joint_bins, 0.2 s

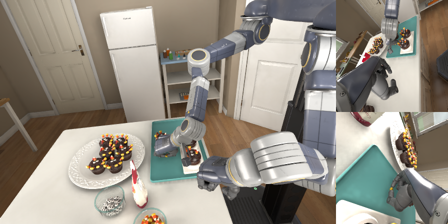R joints -25 73 -114 43 52 -79 83, 529 68 4, -4 -42 -91, 100 -10 0, 2, tips 17 34 107, 18 57 109, 6 44 74, -10 41 66, -21 39 60. L joints 65 31 -28 99 59 -115 -63, 391 353 147, 1 0 -100, -58 81 0, 9, tips 18 -30 106, 18 -65 108, 7 -43 74, -10 -40 66, -22 -39 59. Torso joints 720. Base. Camera 495 651 575, 1 -86 -52, -99 5 -10

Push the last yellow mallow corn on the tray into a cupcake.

128 128 128 128 128 128 128 3 129 128 127 128 127 127 128 128 126 128 128 126 128 128 126 128 128 128 128 128 128 128 25 128 128 128 128 128 128 128 128 128 128 128 128 128 128 128 128 128 128 128
